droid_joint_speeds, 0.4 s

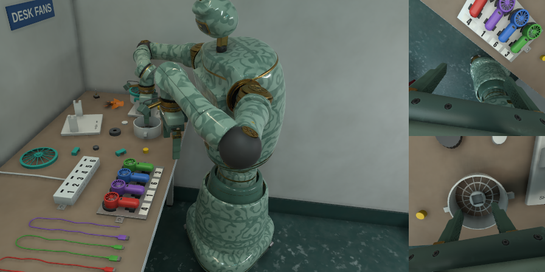R joints 96 54 -88 140 -133 110 -113, 370 -190 76, 0 0 -100, -28 -96 0, 54. L joints 115 62 -78 138 -115 125 -146, 368 235 205, 0 0 -100, 0 -100 0, 110. Torso joints 190. Base. Camera 554 994 707, -31 -80 -51, -95 32 7

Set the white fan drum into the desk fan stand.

[-0.10, 0.01, -0.08, -0.02, -0.11, -0.09, 0.02, 0.51, 0.00, 0.00, 0.00, 0.00, 0.00, 0.00, 0.00, 0.00, 0.000, 0.000, 0.000, 0.000]
